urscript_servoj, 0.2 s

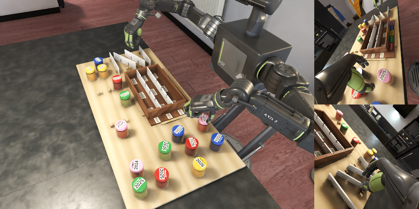R joints 128 97 -110 112 96 -66 -5, 410 -417 115, 9 3 -100, 92 37 10, 13, tips 15 33 124, 24 61 126, 6 61 126, -10 40 66, -21 39 60. L joints 93 74 -73 131 101 -65 7, 361 183 120, 0 -5 -100, -60 80 -4, 60, tips 15 -9 124, 23 -84 126, 6 -84 126, -10 -40 66, -21 -39 59. Torso joints 374. Base. Camera 741 654 759, -29 -65 -70, -92 40 0
servoj([2.2356, 1.6907, -1.9121, 1.9619, 1.6837, -1.1532, -0.0939]) # right
rq_move(219) # right
set_thumb([0.015, 0.033, 0.124]) # right
set_index([0.024, 0.061, 0.126]) # right
set_middle([0.006, 0.061, 0.126]) # right
set_ring([-0.010, 0.040, 0.066]) # right
set_little([-0.021, 0.039, 0.060]) # right
servoj([1.6179, 1.2869, -1.2735, 2.2812, 1.7688, -1.1326, 0.1169]) # left
rq_move(97) # left
set_thumb([0.015, -0.009, 0.124]) # left
set_index([0.023, -0.084, 0.126]) # left
set_middle([0.006, -0.084, 0.126]) # left
set_ring([-0.010, -0.040, 0.066]) # left
set_little([-0.021, -0.039, 0.059]) # left
set_torso([0.374])
set_base([0.000, 0.000, 0.0000])

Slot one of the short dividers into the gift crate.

servoj([2.2352, 1.6892, -1.9121, 1.9629, 1.6815, -1.1534, -0.0909]) # right
set_middle([0.007, 0.061, 0.126]) # right
set_ring([-0.010, 0.040, 0.065]) # right
servoj([1.5794, 1.4079, -1.2394, 2.2329, 1.9556, -1.1848, -0.2433]) # left
set_thumb([0.015, -0.010, 0.124]) # left
set_ring([-0.010, -0.040, 0.067]) # left
set_base([0.000, 0.000, -0.0001])
